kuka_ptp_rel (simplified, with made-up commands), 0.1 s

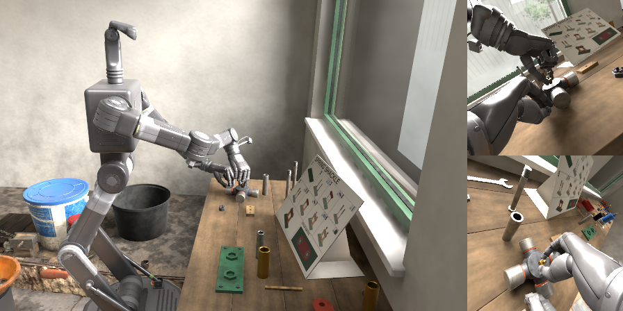R joints 67 -6 -86 58 37 -107 127, 509 5 62, 1 -1 -100, 43 -90 1, 4, tips 13 33 124, 17 60 126, 6 45 63, -10 43 56, -22 42 51. L joints 27 40 -68 104 -28 -31 88, 456 58 24, 43 -36 -83, -80 27 -53, 0, tips 14 -40 123, 23 -49 125, 6 -49 125, -10 -41 60, -21 -40 54. Torso joints 392. Base. Camera 295 -1535 739, 10 94 -33, 99 -10 3

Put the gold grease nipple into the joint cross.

R: PTP_REL {A1 0.67, A2 3.69, A3 -1.83, A4 6.30, A5 -1.05, A6 4.33, A7 -6.15}
R: GRIP(5.7)
R: SET_thumb({thumb_x 0.5, thumb_y -2.1, thumb_z -0.2})
R: SET_index({index_x 0.2, index_y 1.0, index_z 0.1})
